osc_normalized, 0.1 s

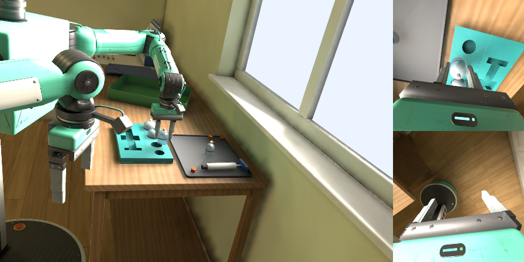R 421 -396 242, 0 0 -100, 0 -100 0, 110. L 496 216 73, 1 0 -100, -90 -44 -1, 41. Base. Camera 653 -928 633, -3 91 -41, 98 11 18

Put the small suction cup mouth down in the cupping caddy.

[0.000, 0.000, 0.000, 0.000, 0.000, 0.000, -1.00, -0.039, 0.014, -0.012, 0.000, 0.000, 0.000, 0.31, 0.000, 0.000, 0.000]
